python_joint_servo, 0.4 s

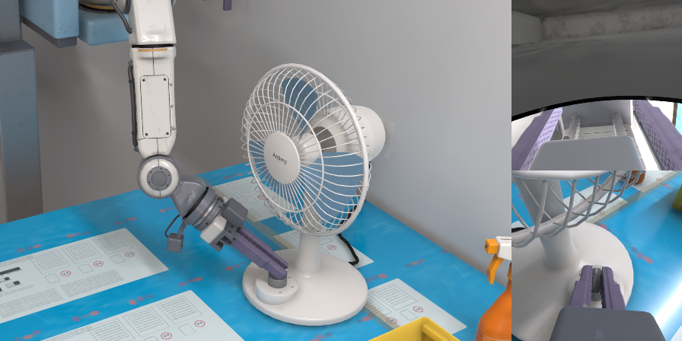R joints 107 79 83 102 49 -155, 290 -750 66, 59 -55 -58, -71 -70 -6, 9. L joints -35 28 109 0 43 35, 616 -51 288, 0 0 -100, 0 -100 0, 80. Torso joints 809. Camera -444 -1624 807, 55 71 -45, 81 -58 7
right.servo_j([1.874, 1.383, 1.454, 1.785, 0.848, -2.702])
right.gripper.move(0.009)
left.servo_j([-0.614, 0.495, 1.904, 0.000, 0.743, 0.613])
left.gripper.move(0.080)
torso.move(0.809)

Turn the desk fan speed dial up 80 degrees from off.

right.servo_j([1.827, 1.380, 1.639, 2.260, 0.951, -2.848])
right.gripper.move(0.000)
left.servo_j([-0.613, 0.495, 1.904, 0.000, 0.743, 0.612])
